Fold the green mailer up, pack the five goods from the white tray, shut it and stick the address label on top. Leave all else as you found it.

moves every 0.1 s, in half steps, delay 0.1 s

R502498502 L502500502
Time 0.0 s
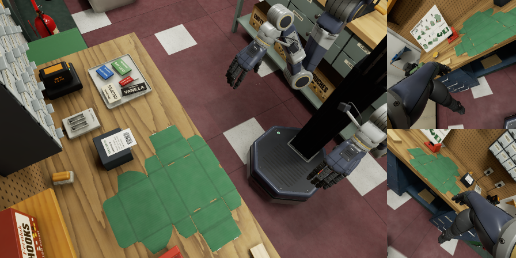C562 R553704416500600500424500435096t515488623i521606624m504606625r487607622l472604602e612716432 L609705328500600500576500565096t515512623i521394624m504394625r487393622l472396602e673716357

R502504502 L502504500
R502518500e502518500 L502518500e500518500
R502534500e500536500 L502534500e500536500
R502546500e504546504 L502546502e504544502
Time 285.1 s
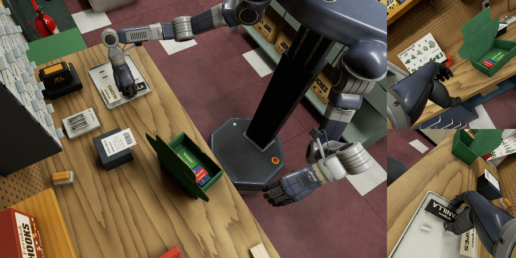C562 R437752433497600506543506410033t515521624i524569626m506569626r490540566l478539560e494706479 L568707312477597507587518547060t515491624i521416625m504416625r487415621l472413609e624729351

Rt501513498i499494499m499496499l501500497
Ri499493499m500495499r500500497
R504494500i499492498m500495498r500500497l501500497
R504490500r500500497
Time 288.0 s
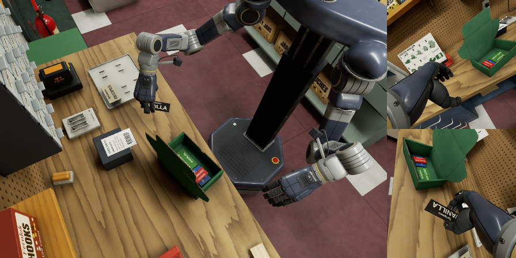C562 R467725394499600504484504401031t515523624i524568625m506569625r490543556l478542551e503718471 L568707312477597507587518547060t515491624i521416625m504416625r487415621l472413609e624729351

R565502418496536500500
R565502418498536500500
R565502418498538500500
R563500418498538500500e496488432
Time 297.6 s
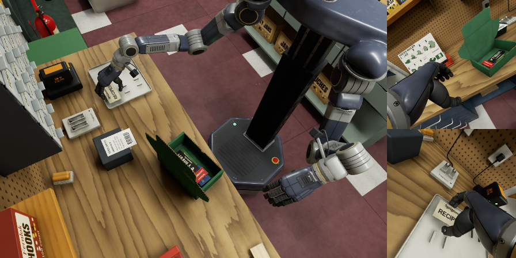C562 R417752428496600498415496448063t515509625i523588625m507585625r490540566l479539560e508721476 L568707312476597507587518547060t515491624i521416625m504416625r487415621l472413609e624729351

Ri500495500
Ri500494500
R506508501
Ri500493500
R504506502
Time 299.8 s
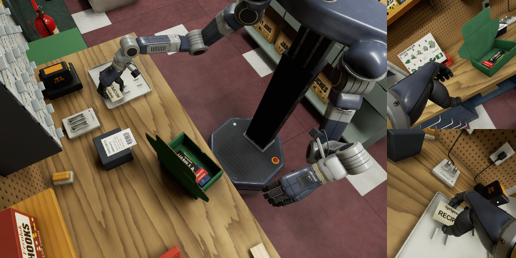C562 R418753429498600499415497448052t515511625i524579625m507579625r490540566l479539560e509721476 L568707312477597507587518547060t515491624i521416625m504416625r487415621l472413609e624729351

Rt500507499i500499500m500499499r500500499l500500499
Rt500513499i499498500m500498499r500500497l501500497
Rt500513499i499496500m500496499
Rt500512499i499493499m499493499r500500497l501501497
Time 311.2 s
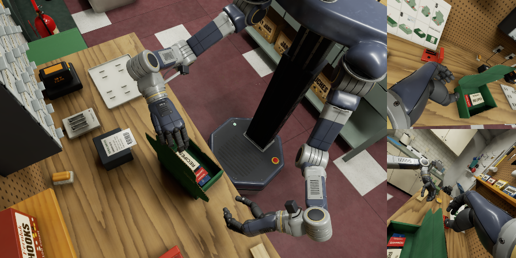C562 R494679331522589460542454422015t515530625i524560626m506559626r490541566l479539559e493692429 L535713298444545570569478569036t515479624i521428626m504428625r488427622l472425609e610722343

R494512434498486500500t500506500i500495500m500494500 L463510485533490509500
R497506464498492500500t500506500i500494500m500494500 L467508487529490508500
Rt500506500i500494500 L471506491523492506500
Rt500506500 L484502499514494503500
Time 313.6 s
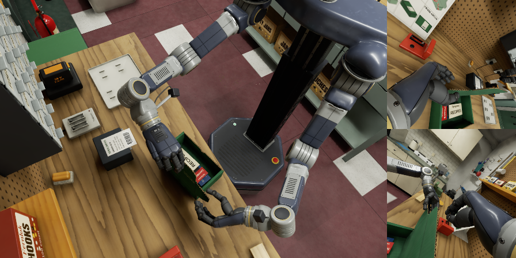C562 R493686320526588461549453427000t515542624i524550625m507550625r490542560l479540555e496685419 L514715304436521574565462566036t515479624i521428626m504428625r488427622l472425609e602722347

R500516502 L465498539
R502516502m500499500 L465498539
R502514502 L475500530505498493500
R502514502 L489502517511496487500
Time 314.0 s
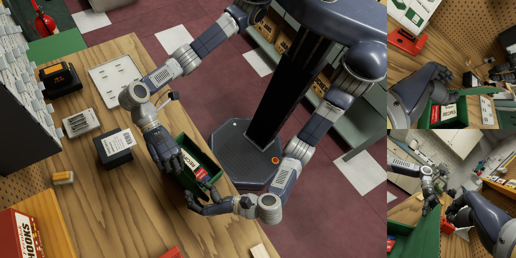C562 R493690319526588461549453427000t515542624i524550625m506550625r490542560l479540555e497687419 L505715313436521574564461566036t515479624i521428626m504428625r488427622l472425609e600724351

R502516502m500498499 L499502506516494480500
R502516502 L502502500522492474500
R507510507 L504502500522492474500
R516504517 L504502500518494478500
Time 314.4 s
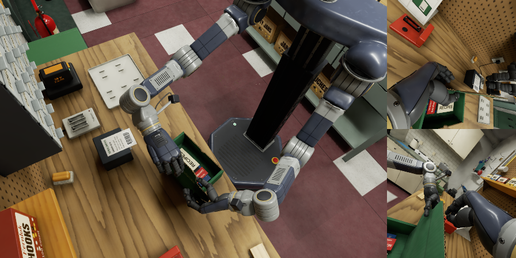C562 R493694319526588461549453427000t515542624i524550625m506550625r490542560l479540555e497689420 L504716314436520574553443562036t515479624i521428626m504428625r488427622l472425609e598722349

R522502522498502502500 L502502502513496485500
R524502524497504506500
R526502526495506508500
R526504526493506511500t501508497i499496498m500497498r500500501 L502498502500500500500
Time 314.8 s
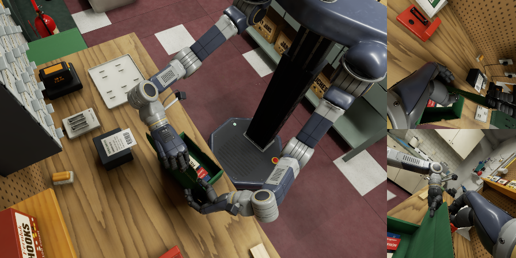C562 R497694323523588459549453427000t515542624i524550625m506550625r490542560l479540555e498695424 L504716314436521574546434559038t513481624i521428626m504428625r488427622l473425609e597720347

R526506524493508513500t502517493i497491496m499492495r499500500e503536534 Lt503497500
R524510522491510515500t503527487i496487494m499488493r500500498l500500499 Lt504495500l500501499e503496492
R526516522489510517500t503527487i496486494m499488493l500501498 Lt505493500
R526520522490510519500r500501497 Lt507492500
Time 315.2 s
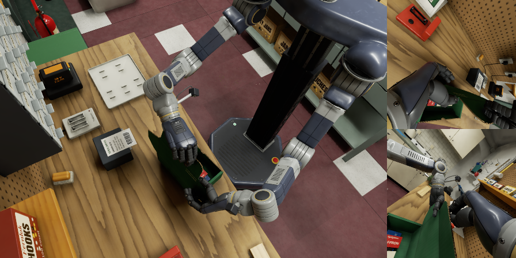C562 R501696328510587451548453426000t515546622i524550625m505548624r490541560l478540554e498704431 L504716314436521574547434558041t510484625i521428626m504428625r488427622l473424609e597720347

R524526520488510519500l500501498 Lt507493500i500501500r500503500
R522530518488512521500t503517490i494488494r500501498l500501498 Lt506490499i500503499m500501500r500507500l498502501
R518534517488514523500t502512493m500496498r500501498 Lt506487498i500505499m500502499
R515536513488514523500
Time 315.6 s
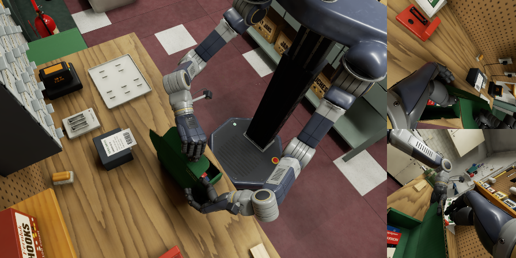C562 R505700331493581442549453427000t516556618i525548624m505541620r490542557l478542552e503714439 L505716315436520574547434559039t510483624i521430625m504428625r488431622l474423609e598720347

R511538511488514523500i495489495 Lt505490499m500501500l499501500
R507536505488512521500 Lt505492499i500500501
R504534502488512521500t502509495i496490496m500498499r499501499l500500499 Lt505494499i500499500l499501500
R504532500490512519500t500502498i498494498m500503501r499501498l500501498 Lt504496500i500498500m500499500
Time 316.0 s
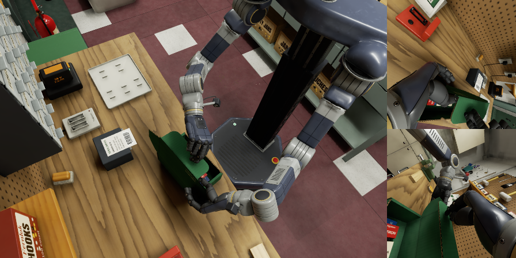C562 R506706333474572436549452427000t516556619i524548625m505541620r490543556l478542551e512723446 L504716314436521574547434559035t511481624i521432625m504430625r488433622l474423609e598720347

R504526500493508515500t499494502i499498500m500507503 Lt504497500i500498500
Rt498489503i500501500m500509504 Lt504498500
Rm500509505r500499502l501499502 Lt504499500i500498500
Ri500501500r500498504l501498504 L500498502t504500500
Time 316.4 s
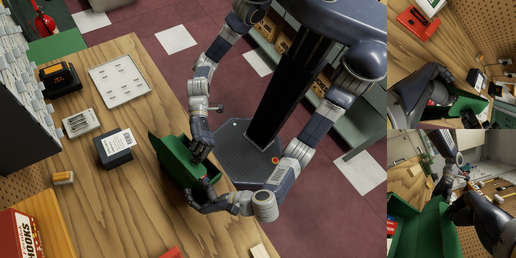C562 R506708333465566434549453427000t516554619i525549625m505541619r489544554l478543549e518727449 L504716314436521574547434559035t511479624i521430625m504429625r488433622l474423609e598720347

Rt497490503r500498504l501498504 Li500499500
R498500502504498498500i501501501m499509506r500499503l501499503 Lt504500500m500499500
R500486504507494491500t497490503r500500502
R498472502511490485500t496490502 Lt504500500
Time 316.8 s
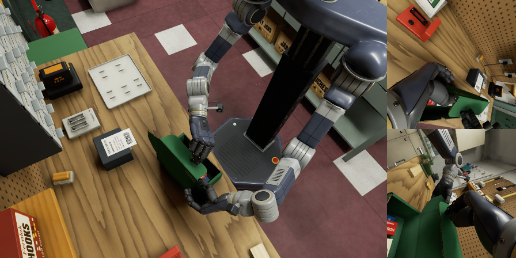C562 R507708333467568434549453427000t516553618i526549625m505541619r490542559l478541554e518727449 L504716314436520574547434559037t511480624i521429625m504428625r488433622l474423609e598720347

R496462500514488481500i501501500r500500501
R492454497514488481500 Lt503496500i500501500m500501500
R485450489514488479500m498511506l500499501 Lt503494500i500503500
R479446488512488481500i501503501 L502498504496502502500t502493499m500502500
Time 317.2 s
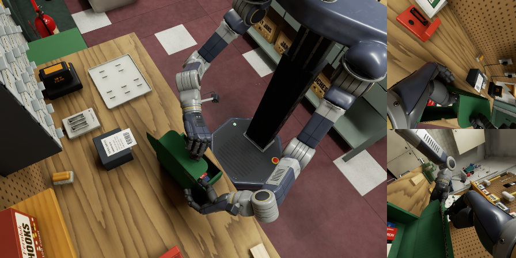C562 R506700332483578439549453426000t515551617i526548625m505539618r490542560l479541554e508719443 L504716314436521574547434559036t513480624i521430625m504428625r488433622l473423609e598720347

R471444492509490485500t495491502i502503501m498511507 L500498504491504511500m500502500
R464446503507492489500 L502498502487504517500t501497500i500501500m500502500
R459450518503496494500 L508498497484504522500t501500500
R456454526 L512496495480506522500i500497500m500498500r500494500
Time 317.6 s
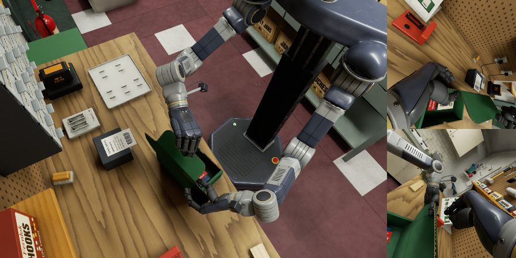C562 R499688331496583444549453426000t516551617i527549625m505539618r490542560l478540555e499707436 L504716314436520574554443562029t515475624i521432625m504430625r488434622l473424609e599721348

R458460526i501503501 L515496493480506524500t500504500i500496500m500497500l500501500
R470472519m497511507 L517496488480506524500
R489486509t494491502 L519498488480506524500r500498500
Ri501501500 L517498490482506522500
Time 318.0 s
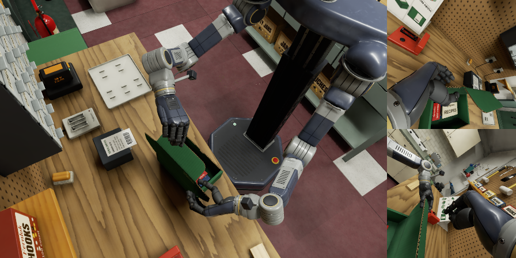C562 R491681336496583444549453427000t516550617i528551626m505540619r490542560l478540555e495702436 L507716312436521574565463566035t515478624i521428625m504428625r488428622l473424609e601724350

L515498493486504519500
Rt495495502i499499500 L510498495489504513500
Rt496487502i499501500m500503501r500499506l501499505
Rt498491502i498501500m501502501 L502498502
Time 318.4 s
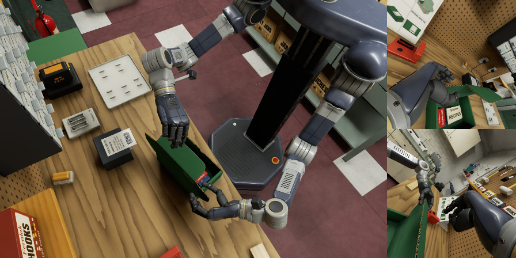C562 R491681336496583444549453426000t511543619i528551626m502550625r490542560l478540555e495702436 L510715310436521574571478567036t515479624i521428625m504428625r488427622l473425609e603725352

Rt500493502i499500500
Rt502497502i499500500m502500500
Rt502498502i499499500
Rt502499502i498499500
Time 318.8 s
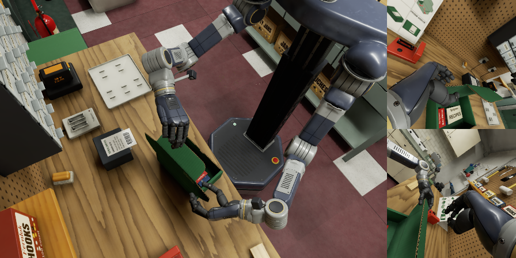C562 R491681336496583444549453426003t511534621i526551626m504552626r490541566l479539560e495702436 L510715310436521574571478567036t515479624i521428625m504428625r488427622l473425609e603725352

R500500500t502501500i498497499m501498498l500500499
Rt503513496i497491497m500493496r500500497l500500498
Rt504523491i496487494m500488493l501500497
Rt504523491i496489495m500489494r500500497
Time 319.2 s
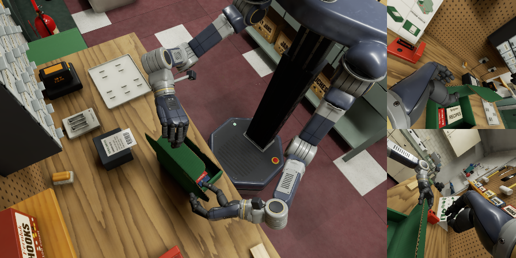C562 R491681335496583444549453426000t514539621i524546624m504548623r490541565l479539559e495702436 L510715310436521574571478567036t515479624i521428625m504428625r488427622l473425609e603725352

Rt503515494i497493496m501493496r500500497l501501497
Rt500490503i501507502m501505503l500500498
Rt499483505i502513504m500508504r500500499
R502498502t499474506i503527506m501520506r500496510l502497504
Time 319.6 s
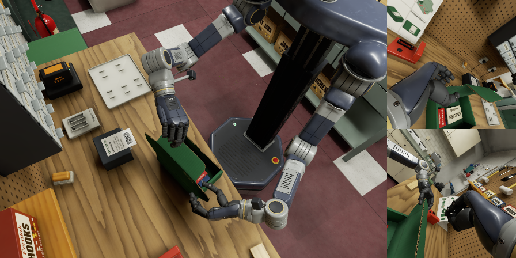C562 R491681335496583444549453426000t514543620i525546624m504547623r490541562l479539556e495702436 L510715310436521574571478567036t515479624i521428625m504428625r488427622l473425609e603725352

Rt500464504i500542503m501537505r499507541l503498525
Rt501460499i498543498m499543501r496537559l499520548
Ri495532495m499538497r497568547l491556545
Ri495518496m499521496r499559520l491564522
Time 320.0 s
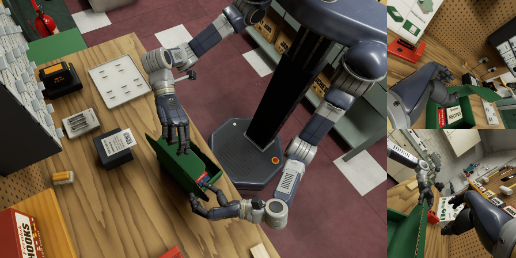C562 R491681335496583444549453426079t514498625i525594628m505590630r488557614l479543595e495702436 L510715310436521574571478567036t515479624i521428625m504428625r488427622l473425609e603725352

Rm500511497l496542501
Rm500504498r501511498l499519494
R500498504t500507501i499496501m500498499r500499499l500487503 Lt500497500i500503500m500503500r500504500l500504500
R491496511501506492500t500515501i500488500m500489499r500490499l500491504e495498510 Lt500496500i500504500m500504500r500505500l500505500
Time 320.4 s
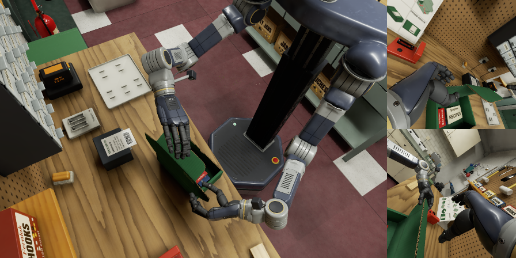C562 R491681335496583444549453426096t515489623i521604625m504606626r488605622l472600604e495702436 L510715310436521574571478567036t515478624i521428625m504428625r488427622l473425609e603725352

R482494520502514482500t500515501i500489500m500488500 Li500504500m500504500r500505500l500505500
R474492528502518478500t500511500i500492499m500488500r500489500l500493501 Lt500497500i500504500m500504500r500504500l500504500
R473492531502518476500t500511500i500491500m500488501r500488500l500488500 Lm500503500
R471492531504520474500t500512500i500488500m500488500r500488500l500489500 Lt500498500r500501500
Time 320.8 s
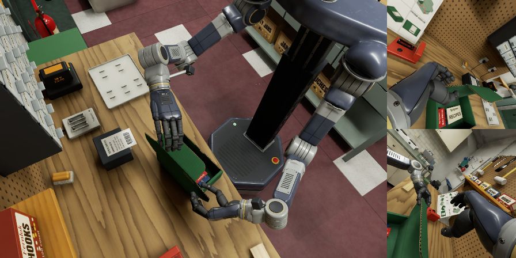C562 R487680340501584446535449421071t515505625i521591625m504592625r488592622l472585610e494702439 L510715310436521574571478567026t515474624i521433625m504433625r488434622l473431609e603725352

R471492531504520474500t500512500i500488500m500488500r500488500l500491499 Lt500499500m500500501
R469492531504520474500t500510500i500489500m500488500r500488500l500489500 Lt500491498i500504499m500502499
R469492531504520474500t500509500i500488500m500488500r500488500l500495500 Lt500499500i500501500m500501500
R471492531504520474500t500509500i500488500m500488500r500488500l500495500 Lt500493499i500504499m500503499
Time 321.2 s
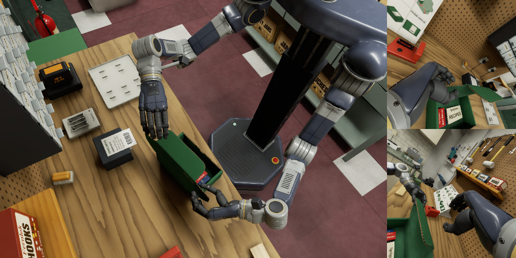C562 R480679346511584447511446416042t515519625i521576626m504576626r488576622l472571609e494704442 L510715310436521574571478567019t515470623i521436625m504435625r488434622l473431609e603725352

R471492531504520474500t501501499i500498499m500499499r500494500l501500500 Lt500503502i500498501m500500501
R471492531504520474500t501512497i500494498m500496498r500495500l500497500 Lt500498500i500501500m500501500
R471494531504520474500t500502500i500499500m500499500 Lt500504501i500497501m500499501
R473494531504520474500t501510498i500493499m500495499 Lt500502500m500499500
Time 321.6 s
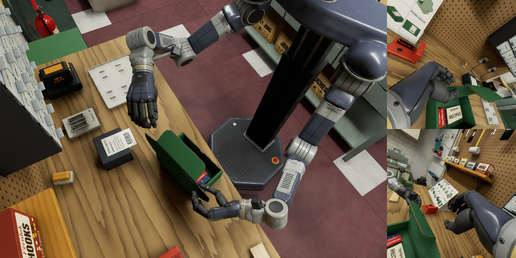C562 R473677352520583448488449415025t515528623i521567624m504569624r488567622l472569609e493704446 L510715310436521574571478567018t515469624i521436625m504436625r488434622l473431609e603725352

R471494531504522474500t501516495i500490498m500494499
R472498529504520476500t500500501i500501500m499500500
R474506526504520476500t500505499i500498500m500499500e497504516
R478518522504520474500t499489503i500506502m500503501e504512518
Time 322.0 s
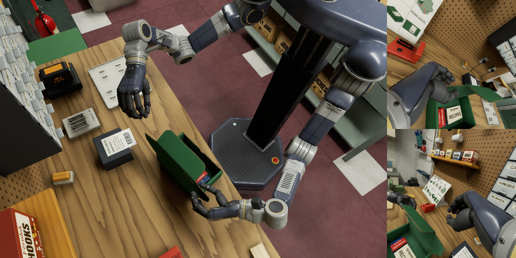C562 R467677358528580446465456417012t516536622i521562624m504565624r488566622l472568609e493705448 L510715310436521574571478567022t515471624i521435625m504435625r488434622l473431609e603725352

R482530520504520474500i500502501m500500501
R485542515504520474500
R489552513504520474500t500497501
R491560511504520476500
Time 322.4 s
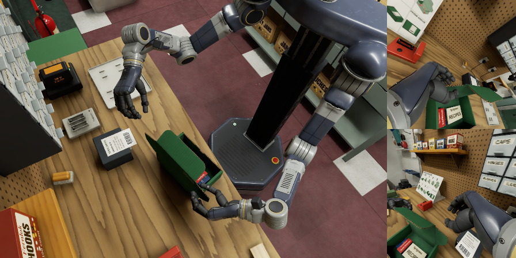C562 R463685362535575444445468423022t515529624i521565625m504566625r488566622l472568609e495709452 L510715310436521574571478567022t515471624i521435625m504435625r488434622l473431609e603725352

R491564511504520476500 L502498502498498500500
R491564509504522474500 L506498499490496495500
R491562511504522474500 L510498499479494490500
R491562511504520474500 L512498499471492489500
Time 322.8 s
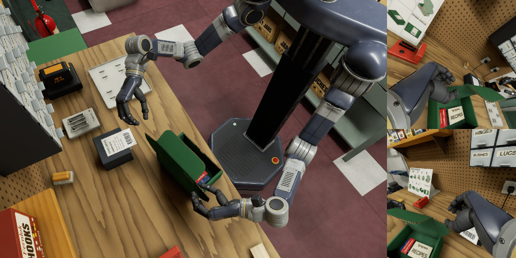C562 R461698364540569440428483433022t515528624i521565625m504566625r488566622l472568609e502717454 L510715310435527572569480570022t515471624i521435626m504435625r488434622l473431609e603726352

R491562509502518476500 L512498501467490487500
R493556509502518478500 L512498501467490485500
R499548506502514482500 L512498501467490485500
R509532491503508490500 L510500501471490487500
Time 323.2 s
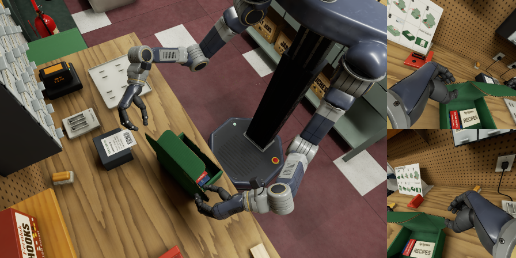C562 R458711365544562435418498443022t515528624i521565625m504566625r488566622l472568609e508722455 L513716309435550557562491578022t515471624i521435626m504435625r488434622l473431609e605727353

R524516476 L508498501477492490500
R532510471e508504497 L506498501486496495500
R531510469
R530510471
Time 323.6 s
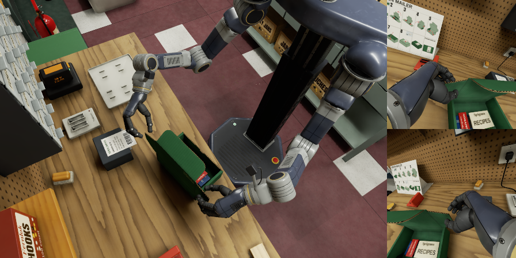C562 R463715361544562435417502445022t515528624i521565625m504566625r488566622l472568609e511724455 L514717309436561546558499582022t515471624i521435626m504435625r488434622l473431609e607728355

R528508473
R517504484
R508500495
hold
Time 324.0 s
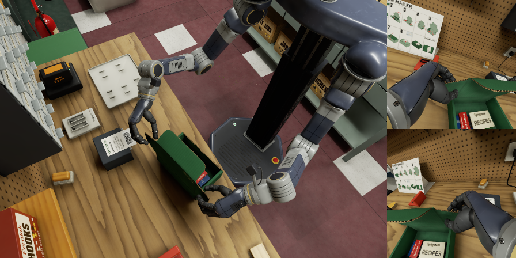C562 R467717356544562435417501445022t515528624i521565625m504566625r488566622l472568609e513725454 L514717309436561546558499582022t515471624i521435626m504435625r488434622l473431609e607728355

hold
hold
hold
L502500500
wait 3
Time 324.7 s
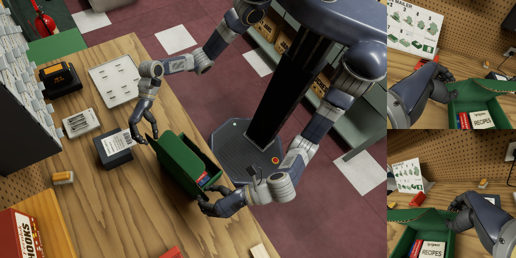C562 R467717356544562435417501445022t515528624i521565625m504566625r488566622l472568609e513725454 L514717308436561546558499582022t515471624i521435626m504435625r488434622l473431609e607728355

Rt500505500i500496500m500495500r500495500l501495500 Lt500496500i500505500m500505500r500505500l500505500
hold
Rt500505500i500496500m500495500r500495500l500495500 Lt500496500i500506500m500505500r500505500l500505500
Rt500504500i500496500m500495500r500495500l500495500 Lt500497500i500506500m500505500r500505500l500505500
Rt500504500i500496500m500495500r500495500l500495500 Lt500497500i500506500m500505500r500505500l500505500
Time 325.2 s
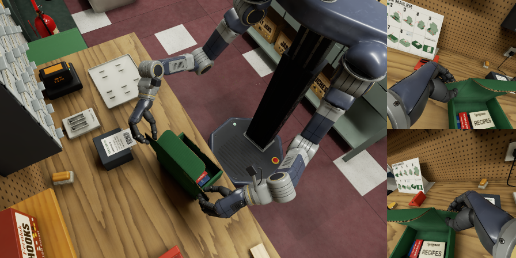C562 R467717356544562435417501445012t515533624i521561625m504560625r488560622l472562609e513725454 L514717308436561546558499582013t515467624i521440626m504440625r488439622l473437609e607728355

Rt500504500i500495500m500495500r500495500l500495500 Lt500497500i500506500m500505500r500505500l500505500
Rt500504500i500495500m500495500r500495500l500495500 Lt500496500i500506500m500505500r500506500l500505500
Rt499500500i500495500m500495500r500499500l500495500 Li500505499m500505500r500501500l500505500
Ri500495500m500496500 Lt499496500m500504500l500505500
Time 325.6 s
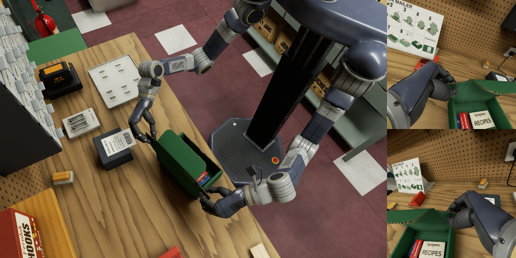C562 R467717356544562435417501445003t515536625i521555625m504554626r488555622l472556609e513725454 L514717308436561546558499582003t515464624i521447626m504446626r487445622l473443609e607728355

Rt500504499i500499500m500499500r500498499l500496500 Lt500498499i500503499m500500499r500502499l500507500
Rt501509498i500498499m500499499r500498499 Lt501493498i500504499m500501499r500502499
Rt501513496i500497498m500498498 Lt501490496i500506498m500502498
Rr500498499 Lt501491497
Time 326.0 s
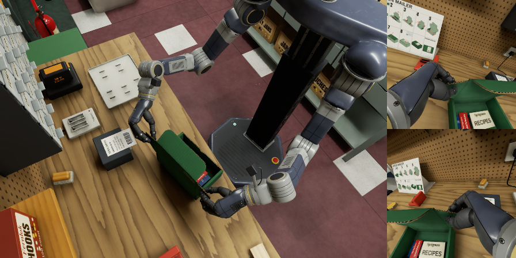C562 R467717356544562435417501445000t515537625i521552625m504553626r488555622l472551609e513725454 L514717308436561546558499582000t515463624i521449626m504447625r487446622l473450609e607728355

Ri500496499m501496498l500498500 Lt501491497i499506498m500503499
Rt501510497m501495498
hold
Ri499496498
R504498504498508500500 L504500504500494500500
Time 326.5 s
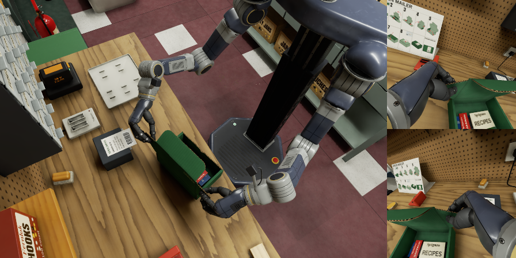C562 R467717356544562435417501445000t515538624i521552625m504553625r487555622l472549609e513725454 L514717308436561546558499582000t515463624i521449626m504447625r487446621l473451609e607728355

R507500505498518500500 L507500507500482500500
R511500507498528502500 L509500511498472500500
R515500509498534502500 L511500515498466502500
R515500509496536500500 L509500515498462504500
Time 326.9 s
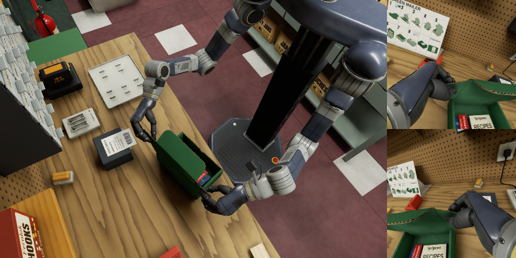C562 R468717356535561429410500455000t515538624i521552625m504553626r487555622l472549609e518728455 L515717309431561538548499588000t515463624i521449626m504447625r487445622l473451609e608731360

R515500509496536500500 L509502515498462504500
R515500507498536502500 L507502515500462502500
R515500507498536502500 L507502515500462502500
R519502506494536501500 L508502519498464504500
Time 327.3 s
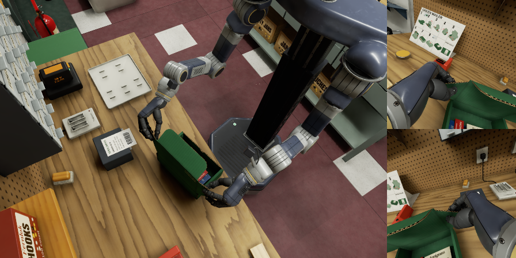C562 R470717358514560421402498481000t515538624i521551625m504553626r487556622l472549609e528733455 L516717311421560516521501598000t515463624i521450625m504447626r487444622l473451609e612734369

R525504510492536503500 L510504525497464506500
R531506509492536505500 L511506531497464508500
R531506507492534505500 L509508533497464508500
R533506505490528503500 L505508534497470508500
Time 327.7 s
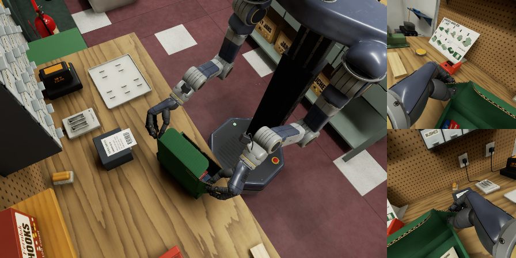C562 R474718360491556418400495508000t515538624i521552625m504553626r487556622l472549609e538736456 L518717315417556492493504600000t515463624i521450625m504447626r487444622l473451609e615736377

R534508503488520501500 L503510536499478512500
R536510499486514501500 L499510536499484514500
R536510495486512499500 L495510537499488514500
R533510489486512497500 L489510535501488514500
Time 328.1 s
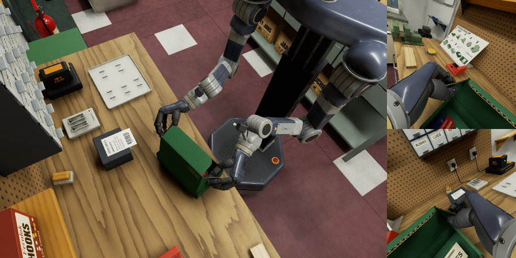C562 R480719361475548416403495526000t515539624i521553625m504553625r488554621l472549609e545737459 L520718321416548475474505597000t515462624i521448626m504447625r487446621l473451609e619737381

R531508485488512497500 L485510533505488514500
R529512489490506497500 L489512529505492510500
R526518496t499508498 L498518524
R526522502500496498500 L504524522t498493498i499511496
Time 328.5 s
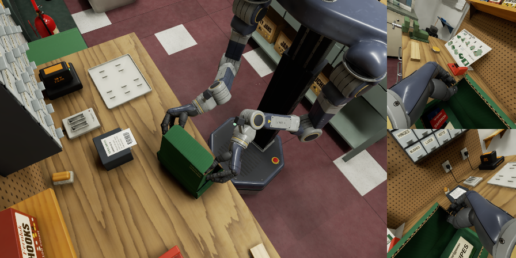C562 R484720360467540415407499536001t517540624i521557626m504555626r488553621l472549609e547737460 L519720326415540467464501593001t517462624i521445627m504447625r487446621l473451609e620737382

R526526502 L504526522
R522526500 L502526520
R518528500 L501528516
R516528501 L503528514
